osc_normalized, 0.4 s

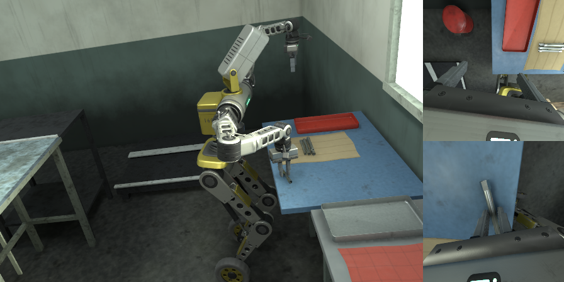R 299 -272 14, 0 0 -100, -90 -43 0, 20. L 312 295 309, 0 0 -100, 0 -100 0, 110. Base. Camera 465 -1599 897, -30 84 -46, 95 26 -15

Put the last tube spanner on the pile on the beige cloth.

[-0.001, 0.000, 0.038, 0.000, 0.000, 0.000, 1.00, 0.000, 0.000, 0.000, 0.000, 0.000, 0.000, -1.00, 0.000, 0.000, 0.000]
